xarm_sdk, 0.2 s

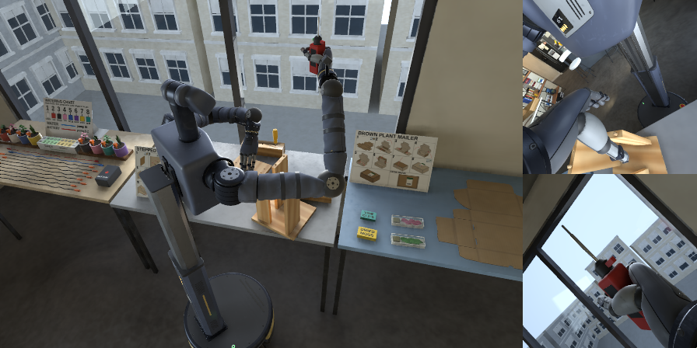R 550 -49 1693, -15 99 8, 95 13 28, 0, tips 24 33 125, 21 47 113, 6 33 95, -8 32 95, -26 44 104. L 305 73 1196, -3 -2 -100, 78 63 -4, 96, tips 15 14 122, 21 -107 124, 4 -106 125, -13 -106 122, -28 -102 104. Base. Camera -270 -996 2225, 38 63 -67, 82 -57 -8
right.set_servo_cartesian([549.8, -48.8, 1693.3, 74.9, -73.1, -156.7])
right.set_gripper_position(0)
right.move_thumb(23.7, 33.3, 124.6)
right.move_index(20.6, 46.9, 112.5)
right.move_middle(5.5, 33.0, 94.6)
right.move_ring(-7.9, 32.1, 94.5)
right.move_little(-26.2, 43.5, 104.0)
left.set_servo_cartesian([305.2, 72.8, 1195.8, -177.7, -0.2, 129.1])
left.set_gripper_position(850)
left.move_thumb(14.6, 13.6, 122.3)
left.move_index(21.2, -107.1, 123.7)
left.move_middle(3.6, -106.1, 125.4)
left.move_ring(-12.8, -106.4, 121.7)
left.move_little(-27.5, -101.8, 103.7)
base.move(0.0, 0.0, 0.0)

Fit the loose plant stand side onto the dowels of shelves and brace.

right.set_servo_cartesian([548.9, -48.5, 1693.9, 75.9, -73.2, -157.7])
right.move_thumb(20.2, 53.7, 119.3)
right.move_index(19.4, 32.9, 104.2)
right.move_middle(6.1, 26.0, 77.7)
right.move_ring(-5.9, 25.0, 84.7)
right.move_little(-16.8, 35.7, 98.3)
left.set_servo_cartesian([307.1, 78.0, 1192.7, -177.0, -0.2, 130.1])
left.move_thumb(14.7, 12.4, 122.4)
left.move_index(21.4, -107.0, 123.5)
left.move_middle(3.6, -106.3, 125.3)
left.move_ring(-12.9, -106.6, 121.6)
left.move_little(-27.9, -104.3, 102.3)
